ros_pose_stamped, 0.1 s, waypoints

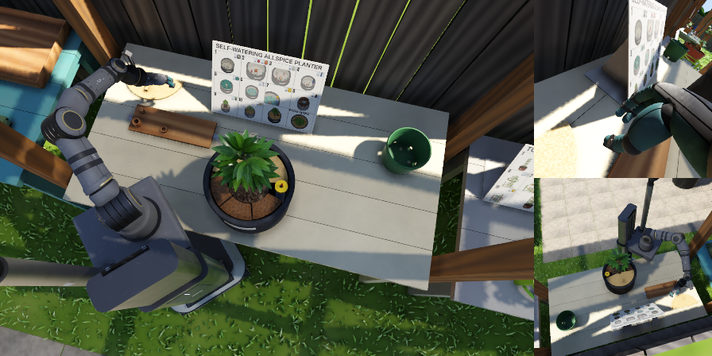R 493 -300 145, 24 -18 -96, -60 -80 0, 30, tips 12 18 105, 17 60 105, 3 61 105. Base. Camera -341 -247 1395, 24 -14 -96, -52 -85 0
pose: {position: {x: 0.4929, y: -0.2996, z: 0.1454}, orientation: {x: 0.938, y: -0.314, z: 0.142, w: 0.047}}
gripper: {position: 0.0295}
thumb: {thumb_x: 0.0123, thumb_y: 0.0182, thumb_z: 0.1046}
index: {index_x: 0.0174, index_y: 0.0600, index_z: 0.1053}
middle: {middle_x: 0.0033, middle_y: 0.0606, middle_z: 0.1051}
base: {forward: 0.0000, left: 0.0000, turn_left: 0.000}

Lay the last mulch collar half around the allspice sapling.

pose: {position: {x: 0.5794, y: -0.2544, z: 0.0920}, orientation: {x: 0.923, y: -0.305, z: 0.224, w: 0.074}}
gripper: {position: 0.0297}
thumb: {thumb_x: 0.0124, thumb_y: 0.0180, thumb_z: 0.1046}
index: {index_x: 0.0173, index_y: 0.0601, index_z: 0.1052}
middle: {middle_x: 0.0033, middle_y: 0.0607, middle_z: 0.1051}
base: {forward: 0.0005, left: 0.0001, turn_left: 0.000}
